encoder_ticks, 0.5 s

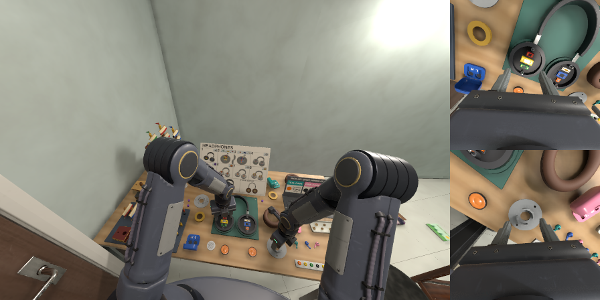R joints -11 42 -16 127 -37 15 -7, 350 -199 59, -1 0 -100, 67 -74 0, 61. L joints -30 50 -15 107 -14 31 50, 422 63 93, 0 -1 -100, 31 -95 1, 61. Torso joints 583. Base. Camera 59 10 808, 77 10 -63, 12 -99 0
1920,2528,1861,3489,1625,2220,1971,61,1704,2615,1881,3270,1888,2404,2620,61,583,0,0,2048

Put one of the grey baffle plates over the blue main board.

1917,2545,1851,3487,1621,2201,1977,61,1879,2644,1845,3101,1939,2479,2587,61,583,0,0,2048
